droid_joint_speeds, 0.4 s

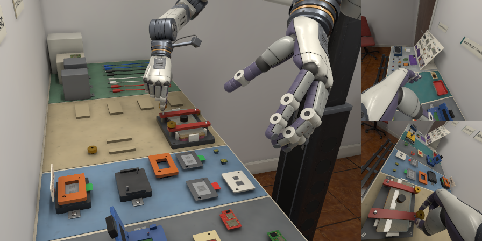R joints 19 44 -56 112 47 -49 -13, 393 -98 75, 0 0 -100, 44 90 0, 9, tips 15 31 124, 15 65 125, 7 45 63, -10 43 56, -22 42 51. L joints -20 64 8 138 14 -88 142, 447 428 306, 70 -12 -70, -3 -99 13, 96, tips 15 12 123, 21 -106 124, 4 -106 125, -13 -107 122, -28 -104 102. Torso joints 900. Base. Camera 674 750 480, -33 -83 -46, -93 36 3

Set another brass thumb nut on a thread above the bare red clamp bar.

[-0.01, 0.00, 0.00, -0.01, 0.00, 0.03, -0.02, 1.00, 0.000, 0.000, 0.000, 0.000, 0.000, 0.000, 0.000, 0.000, 0.000, 0.000, 0.000, 0.000, 0.000, 0.000, 0.000, 0.00, 0.00, 0.00, 0.00, 0.00, 0.00, 0.00, 0.00, 0.000, 0.000, 0.000, 0.000, 0.000, 0.000, 0.000, 0.000, 0.000, 0.000, 0.000, 0.000, 0.000, 0.000, 0.000, 0.000, 0.000, 0.000, 0.000]
